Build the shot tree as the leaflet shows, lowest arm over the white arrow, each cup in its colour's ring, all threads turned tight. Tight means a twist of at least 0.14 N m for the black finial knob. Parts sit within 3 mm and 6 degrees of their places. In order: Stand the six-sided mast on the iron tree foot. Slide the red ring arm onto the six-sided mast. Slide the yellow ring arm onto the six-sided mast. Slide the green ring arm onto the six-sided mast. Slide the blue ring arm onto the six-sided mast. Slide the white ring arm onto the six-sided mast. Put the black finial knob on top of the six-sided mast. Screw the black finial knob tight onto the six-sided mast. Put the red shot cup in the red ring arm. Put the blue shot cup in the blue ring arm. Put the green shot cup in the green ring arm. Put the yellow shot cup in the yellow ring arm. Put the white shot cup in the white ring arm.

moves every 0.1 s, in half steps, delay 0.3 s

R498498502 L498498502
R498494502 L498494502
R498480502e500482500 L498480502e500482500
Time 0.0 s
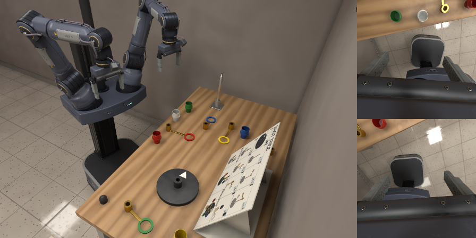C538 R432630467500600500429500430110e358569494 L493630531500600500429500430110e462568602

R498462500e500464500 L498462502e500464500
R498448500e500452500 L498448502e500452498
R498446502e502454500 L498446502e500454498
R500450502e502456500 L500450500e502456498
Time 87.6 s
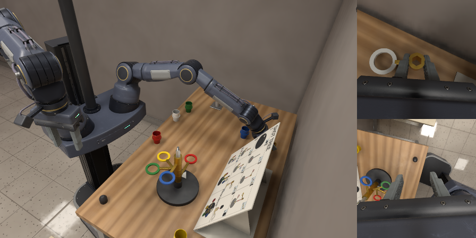C538 R428614370500600500402500520054e375551427 L620688451567574492489500401027e517612489

hold
hold
L492484502500506500500
L484470504500514500500
L474448509500524500500
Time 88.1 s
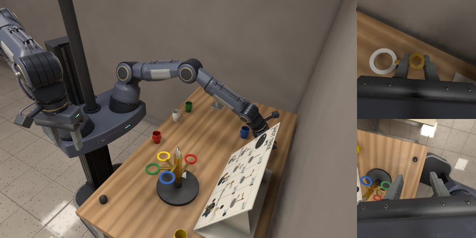C538 R428614370500600500402500520054e375552427 L620687451567574492489500401027e517612489

L464436513500532502500
L458422513498538502500
L454416511498540502500
L454414511500542500500
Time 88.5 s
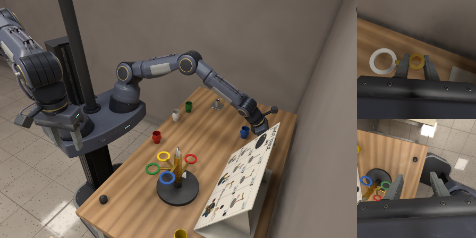C538 R428614370500600500402500520054e375552427 L616678452565574483474500403027e516600497

L454418511500542500500
L454416513500542500500
L452414513500542500500
L450414513500542502500
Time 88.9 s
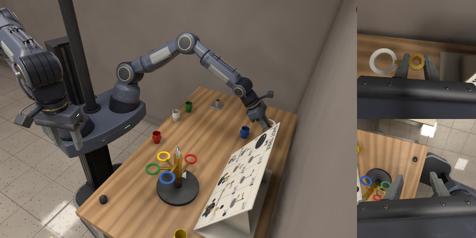C538 R428614370500600500402500520054e375552427 L607661454557574465447500415027e514588516

L450418509500542502500
L446432500500542500500
L442444488498542500500
L433466468498542502500
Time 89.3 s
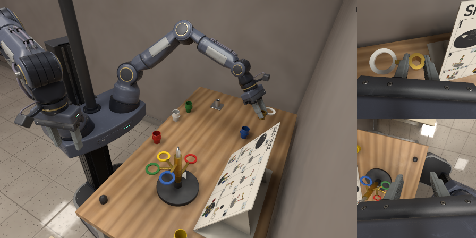C538 R428614370500600500402500520054e375552427 L597644456544574450425500434027e510583532

L427480452500542502500
L422494442500542500500
L420496438500542500500
L418498438500542500500
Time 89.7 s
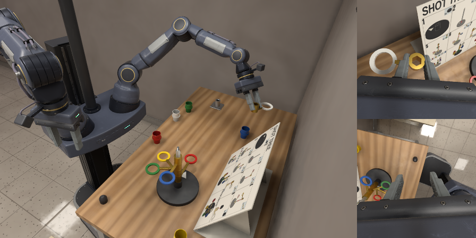C538 R428614370500600500402500520054e375552427 L584637450527574439409500459027e509582536

L418498438500540500500e516518484
L418498438500540500500
L420498440500542500500
L420498442500542500500
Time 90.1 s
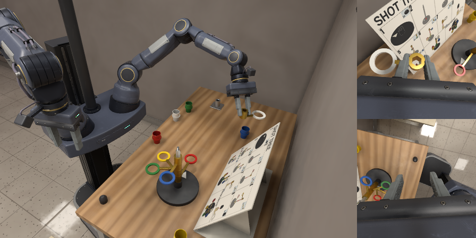C538 R428614370500600500402500520054e375552427 L568636437509574434401500487027e511584534

L418498442500540500500
L418496440498540500500
L420498442498542502500
L420498444500542502500
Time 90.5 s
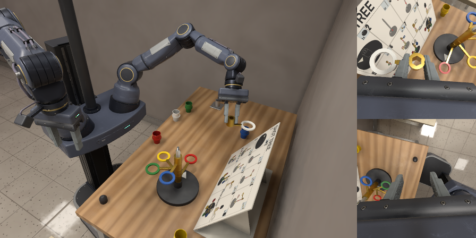C538 R428614370500600500402500520054e375552427 L552637425489575434401500517027e514588528

L420498448500540500500
L413496451500540498500
L411498457500540500500
L409498463500542500500
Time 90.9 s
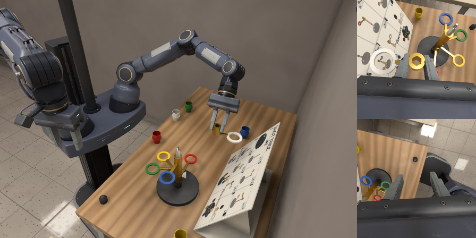C538 R428614370500600500402500520054e375552427 L536636413470574440411500545027e517592517

L411498467498540500500e498520444
L413498471498538500500e496520446
L419500474500536500500e492520444
L437498480500528500500
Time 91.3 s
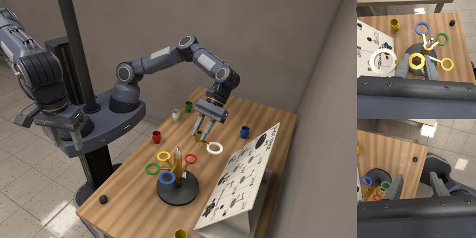C538 R428614369500600500402500520054e375552427 L516636403452574453430500571027e516595505

L458498485500518500500
L478498495500510500500
L492498500
hold
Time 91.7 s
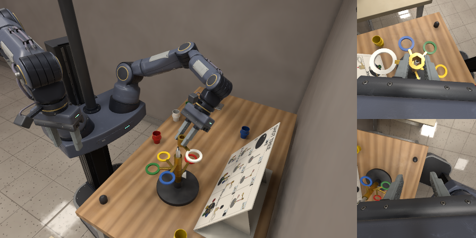C538 R428614369500600500402500520054e375552427 L505636399445574462443500582027e515598496

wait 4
L500498504
hold
hold
hold
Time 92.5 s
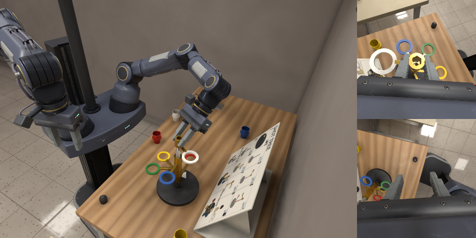C538 R428614369500600500402500520054e375552427 L504636399444574463444500583027e514598495

L494506502498500498500
L492512504498500496500
L494520504
L498522502
L498526502
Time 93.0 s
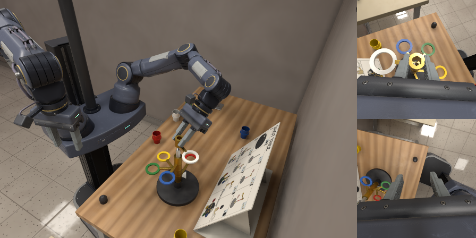C538 R428614369500600500402500520054e375552427 L504638399445575463444501583027e515598496

L498528502
L500534502
L502540500500500502500
L502534500
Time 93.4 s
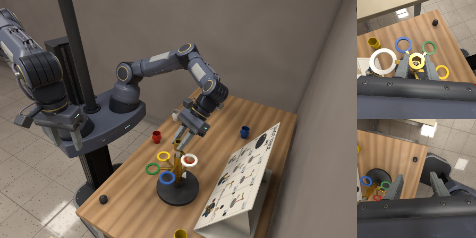C538 R428614369500600500402500520054e375552427 L503643399446575462444501583027e516600497

L502522502
L500508502
hold
hold
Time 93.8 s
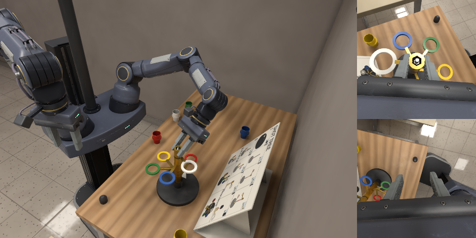C538 R428614369500600500402500520054e375552427 L504650399445574463444501583027e517603497

L498500502500500500527
hold
hold
hold
hold
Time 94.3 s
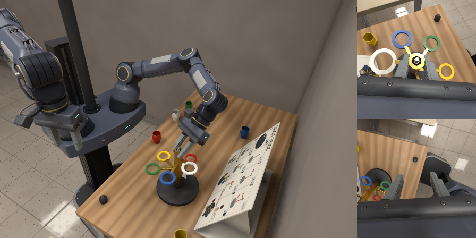C538 R428614369500600500402500520054e375552427 L504651399445574462444501583027e517603497

hold
R498502502 L500496502
R500514506500498500500 L504490506
R500534508 L510480512
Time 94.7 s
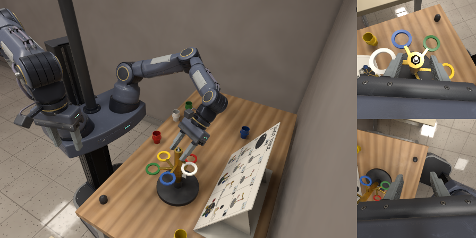C538 R428614369500600500402500520054e375552427 L504651399445574462444501583054e517603497

R502560514500496500500 L521468521502496500500
R505582518500492500500 L527460531502494498500
R509598522500490500500 L529460547506488492500
R509604522500490498500e536500499 L528462561508480488500
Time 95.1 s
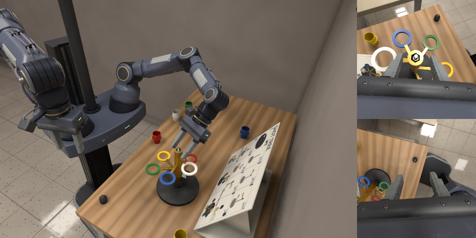C538 R429622371500600500402500519054e375552427 L506647401445575462444500583054e517602498

R507604522498492498500 L524466573512474486500
R507608524498492498500 L522466581514470486500
R507608522500490500500 L520468583516468486500e466434575
R509604520500490500500 L520470581518468485500e460440567
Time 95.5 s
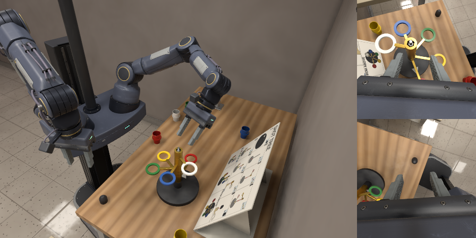C538 R431646375500600500401500511054e381552427 L513639414458581460431500573054e515591510

R509606520500492500500 L520470583520468485500
R507606522500492498500 L521468585520468487500
R505600518500492498500 L518468583520470489500
R504594514500492498500 L519468585520470489500
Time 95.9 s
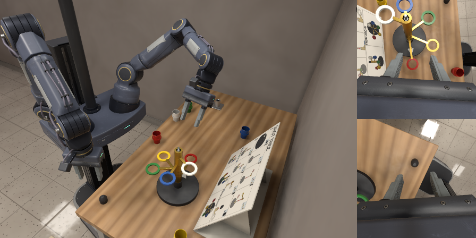C538 R432666379499600500400499505054e394555423 L516634429474589462418500557054e506577525

R502572510500494500500 L519468585520470489500
R500548506498496498500 L516468584520468491500
R500522504 L517468586522468493500
R498508502 L517468588524468495500
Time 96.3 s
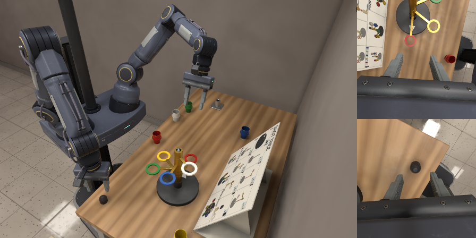C538 R433685382499600501400499500054e407561416 L521627447489595470407501537054e493567535

R500498500500498500500 L517468588524470495500
L517466588522470497500
L514468584522470497500
L512472578520472499500
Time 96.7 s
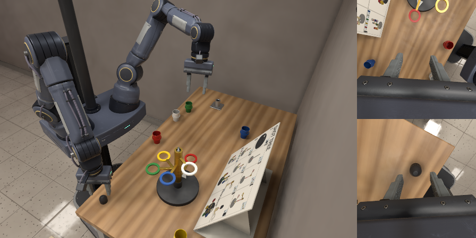C538 R434688382500600500400500499054e408563415 L524621464498599484401500515054e483561539

L508478558516478500500
L505484540512486500500
L503490520
L500496508502498500500
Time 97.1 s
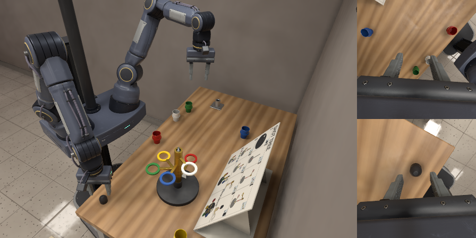C538 R434688382500600500400500498054e408563415 L527615481500600498400500494054e477558542

hold
hold
hold
hold
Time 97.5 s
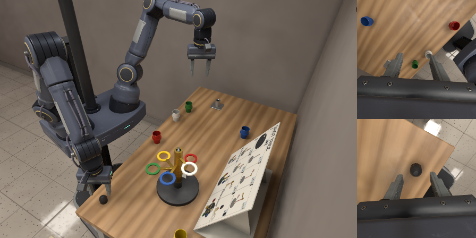C538 R434688382500600500400500498054e408563415 L527614482500600500400500493054e476558542

L496500500
R500500502
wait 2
L498498500
hold
R498506502
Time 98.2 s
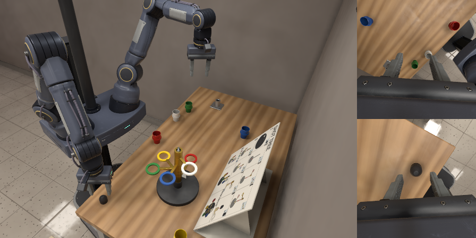C538 R434688382500600500400500498054e409563415 L527614482500600500400500493054e476558542

R498522502
R500538502
R500548502
R500546502
R498536502
R498520500
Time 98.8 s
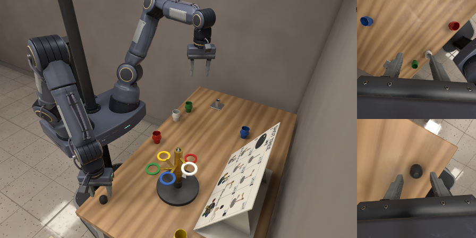C538 R434694382500600500400500498054e413567411 L527614482500600500400500493054e476558542

hold
hold
hold
R498498502500502500492
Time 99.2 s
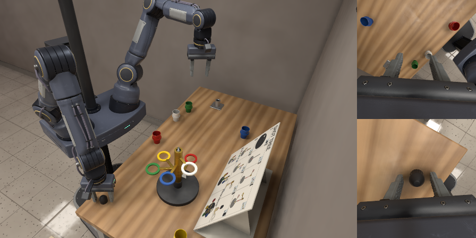C538 R434700382500600500400500498054e416570408 L527614482500600500400500493054e476558542

hold
R498500502500500500500
R498500500
R498498500500500500492
R498498500
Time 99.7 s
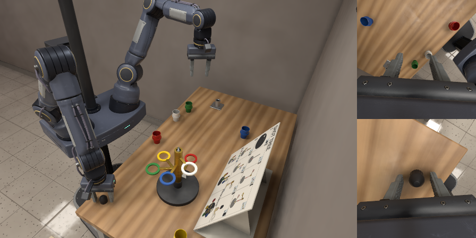C538 R434700383500600500400500499046e416570409 L527614482500600500400500493054e476558542

R498498500500500500492
hold
R498500500500500500492
hold
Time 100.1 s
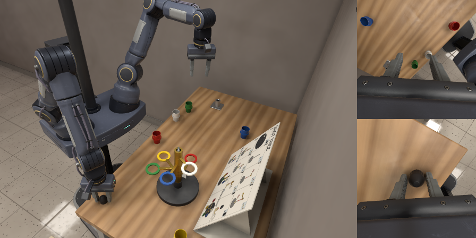C538 R434700383500600500400500499030e416570409 L527614482500600500400500493054e476558542

R498500502500500500492
hold
R498494502
R498484500
R498470500
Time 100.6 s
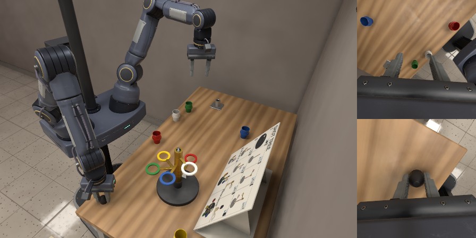C538 R434700383500600500400500499029e416570409 L527614482500600500400500493054e476558542

R498458500
R498456502
R498462500
R498478500
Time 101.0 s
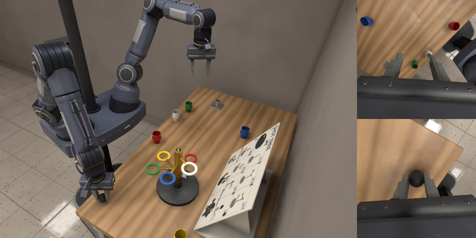C538 R434695382500600500400500499029e413566411 L527614482500600500400500493054e476558542

R500490500
hold
hold
hold
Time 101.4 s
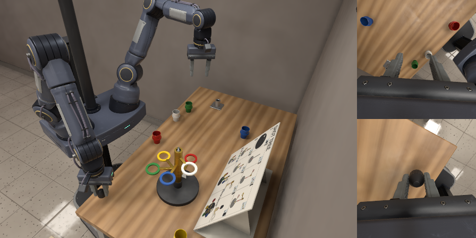C538 R434690383500600500400500499029e410564414 L527615482500600500400500493054e476558542

R510488504
R526476507
R550458513500498500500
R569446516
R579436520500498500500
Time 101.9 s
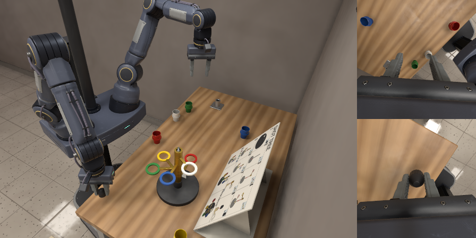C538 R437687383500600500400500499029e410563416 L527614482500600500400500493054e476558542

R583432522500498498500
R587430521500498498500
R587430519500498500500
R587428519500498500500
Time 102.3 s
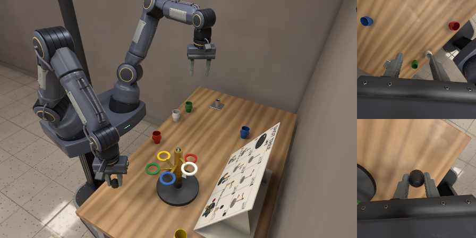C538 R452675387500600500400500497029e412560424 L527615482500600500400500493054e476558542

R585432520500498500500
R583432522500496500500
R587430521
R585430520
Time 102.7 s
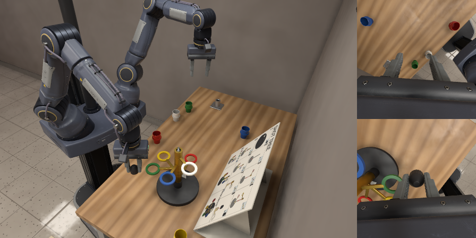C538 R470661391500600500400500496029e415561429 L527615482500600500400500493054e476558542

R585432520502498498500
R587430521
R581436518500498500500
R570454516500498500500
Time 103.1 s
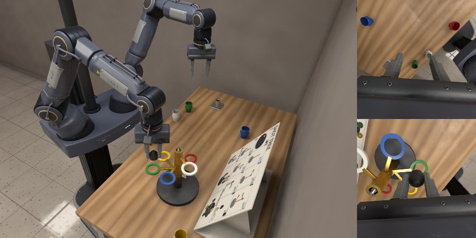C538 R489646396500600500400500494029e423565432 L527615482500600500400500493054e476558542

R556478512
R532500507500498498500
R516512504
hold
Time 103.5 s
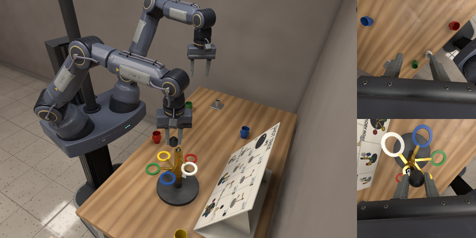C538 R505637400499600500400499493029e433573432 L527615482500600500400500493054e476558542

R498506500
hold
hold
R496504498
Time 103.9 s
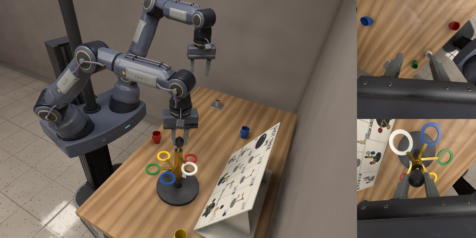C538 R506639400500600500400500492029e435574432 L527615482500600500400500493054e476558542

R494512496502500500500
R494518496
R496520498
R498518500
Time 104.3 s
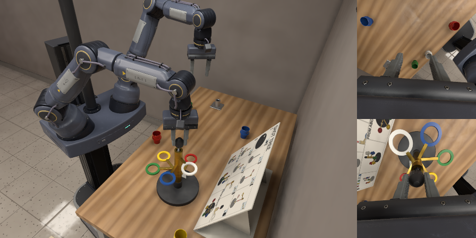C538 R506640400500600501400500492029e435574432 L527615482500600500400500493054e476558542

R498512500
hold
hold
R496500502500514500500
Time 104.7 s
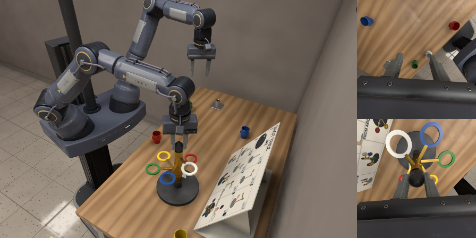C538 R506644399500600501400500492029e435575431 L527615482500600500400500493054e476558542

R498500502498532500500
R498502502498560500500
R498502502498584500500
R496502500500598500500e513508526
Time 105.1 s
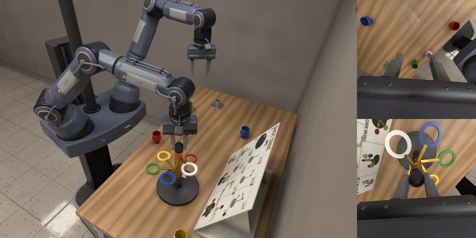C538 R506644400500600501400500503029e435575432 L527615482500600500400500493054e476558542

R496500500500602500500
R498500500500602500500
R498500500500602500500
R496500500500600500500
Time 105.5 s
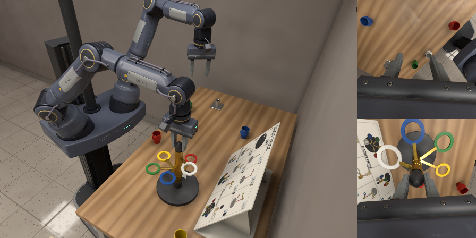C538 R506644400500600500421500562029e437576437 L527615482500600500400500493054e476558542

R496500500500600500500
R496500500500600500500
R498500500500594500500
R496500500500562500500
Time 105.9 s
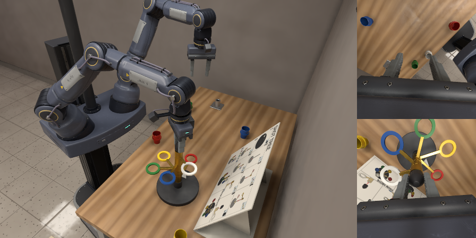C538 R506644400500600500491500600029e439577440 L527615482500600500400500493054e476558542

hold
hold
hold
R498500500500500500511
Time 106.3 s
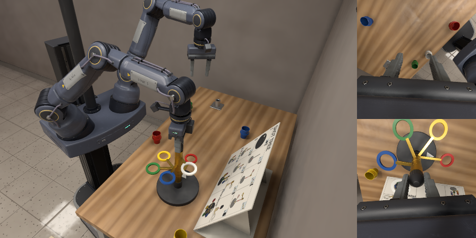C538 R506644400500600500527500596029e440578442 L527615482500600500400500493054e476558542

hold
hold
hold
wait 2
R496498500500476500500
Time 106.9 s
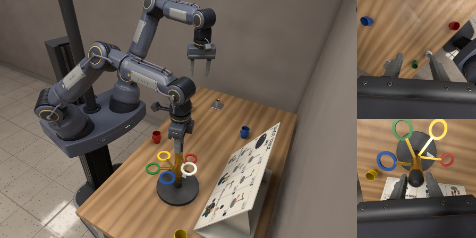C538 R506644400500600500527500596040e440579442 L527615482500600500400500493054e476558542

R496498500500434500500
R496498498500402500500
R496498498500392500500
R496498500500388500500e494494484
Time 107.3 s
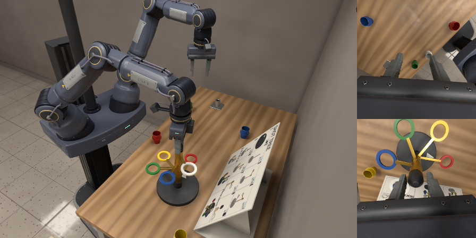C538 R506644400500600500506500600040e440578441 L527615482500600500400500493054e476558542

R498498502500390500500
R498500500500388500500
R496500498500386500500
R496498498502388500500
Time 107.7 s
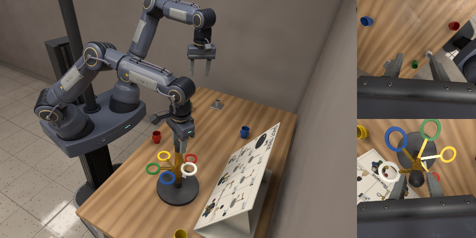C538 R506644400500600500434500576040e438576438 L527614482500600500400500493054e476558542

R496498502502388500500
R496498500500390500500
R498498500500390498500
R498498500500390500500
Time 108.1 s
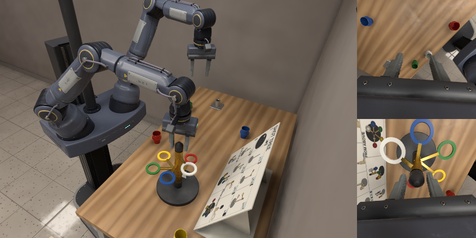C538 R506644400500600500400500505040e436575433 L527615482500600500400500493054e476558542

R496500500500390500500
R496498500500388500500
R496498500500388500500e495502482
R498498500500390500500
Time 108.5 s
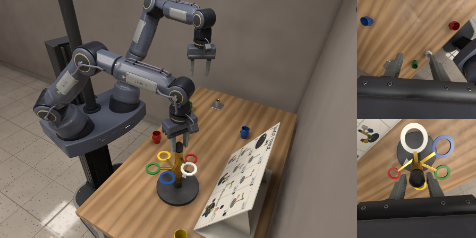C538 R506644400500600500426500433040e434574428 L527615482500600500400500493054e476558542

R498500500500390500500
R496500500500390500500
R496498500500386500500
R496498500500388500500
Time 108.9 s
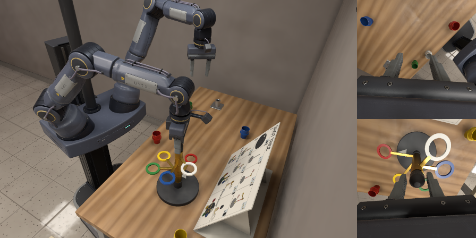C538 R506644400500600500496500400040e432575424 L527615482500600500400500493054e476558542

R496498500500388500500
R496498500500388500500
R498498500500388500500
R498498500500390500500
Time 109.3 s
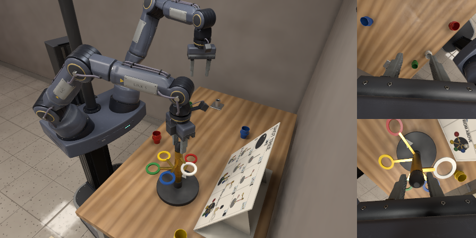C538 R506644400500600500569500428040e431575419 L527615482500600500400500493054e476558542

R498500500500388500500
R496498500500390498500
R496498500500388498500e498504486
R496498500500390500500
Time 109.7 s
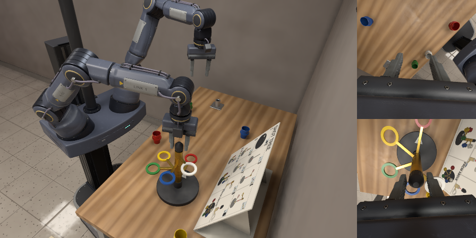C538 R506644400499600500600501499040e430577415 L527615482500600500400500493054e476558542

R498500500500388500500
R498500498500402500500
R496498500500432500500
R496498500500462500500
